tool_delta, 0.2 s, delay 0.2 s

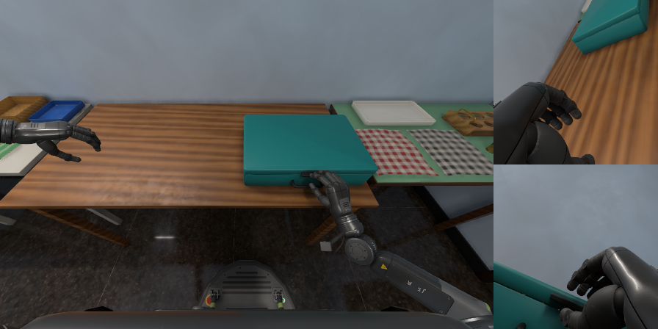R 230 477 304, -35 40 85, 0 -90 43, 24, tips 15 28 125, 21 66 126, 4 68 126, -12 67 122, -28 68 110. L -505 384 349, 17 98 13, -79 21 -58, 48, tips 14 -15 124, 21 -78 125, 4 -78 125, -13 -79 122, -28 -81 110. Base. Head 0 48. Camera 586, 0 78 62, 100 0 0

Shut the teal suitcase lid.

R502501481501500500514t500491500i500508500m500507500r500508500l500509500 L500500500500500500506t501503500i500496500m500497500r500497500l500498500 B500500500
